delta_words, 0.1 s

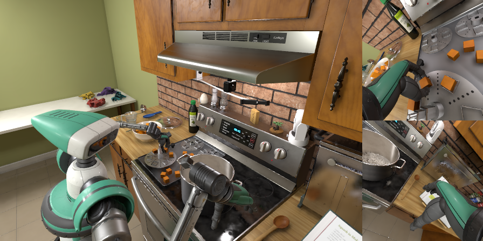R 124 500 429, 0 100 0, 82 0 57, 96, tips 15 -12 123, 21 106 124, 4 106 125, -13 107 122, -28 104 102. L -127 736 1150, 0 100 0, -43 0 -90, 23, tips 16 -26 124, 23 -65 125, 6 -64 125, -10 -43 56, -22 -42 51. Base. Camera 784, -1 42 91, 100 3 0

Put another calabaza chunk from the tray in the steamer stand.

L up 4 open 3t500501500i500497500m500497500r500500500l500500500
